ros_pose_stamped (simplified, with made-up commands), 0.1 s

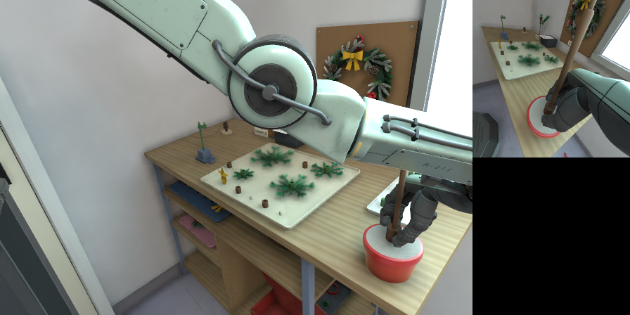R 538 -252 104, -27 26 -93, 70 72 0, 33, tips 19 30 149, 31 82 150, 8 82 149, -13 48 80. Camera 73 -480 521, 44 78 -44, 84 -54 -12
pose: {position: {x: 0.5385, y: -0.2518, z: 0.1043}, orientation: {x: -0.368, y: -0.910, z: -0.072, w: 0.177}}
gripper: {position: 0.0332}
thumb: {thumb_x: 0.0193, thumb_y: 0.0296, thumb_z: 0.1485}
index: {index_x: 0.0306, index_y: 0.0818, index_z: 0.1498}
middle: {middle_x: 0.0076, middle_y: 0.0819, middle_z: 0.1493}
ring: {ring_x: -0.0135, ring_y: 0.0484, ring_z: 0.0797}

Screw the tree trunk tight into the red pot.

pose: {position: {x: 0.5393, y: -0.2518, z: 0.1052}, orientation: {x: -0.368, y: -0.910, z: -0.072, w: 0.176}}
gripper: {position: 0.0282}
thumb: {thumb_x: 0.0193, thumb_y: 0.0336, thumb_z: 0.1485}
index: {index_x: 0.0306, index_y: 0.0778, index_z: 0.1498}
middle: {middle_x: 0.0086, middle_y: 0.0789, middle_z: 0.1493}
ring: {ring_x: -0.0134, ring_y: 0.0487, ring_z: 0.0795}
